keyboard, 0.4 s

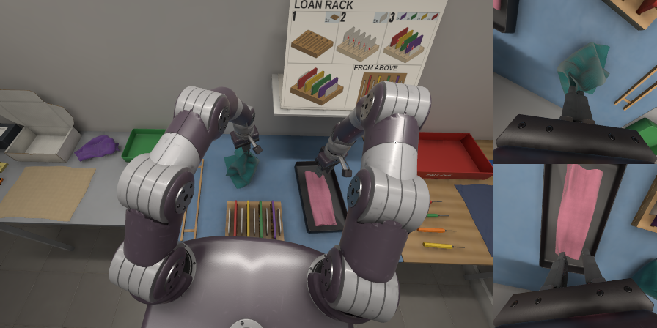R 300 733 435, 0 100 1, -90 1 -43, 30. L -2 709 526, 4 99 14, -94 9 -34, 2. Base. Head 5 57. Camera 1676, 0 84 54, 100 0 0

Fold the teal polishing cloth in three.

R> d6 s1 q20 L> d44 f14 s21 e28 j3 x2
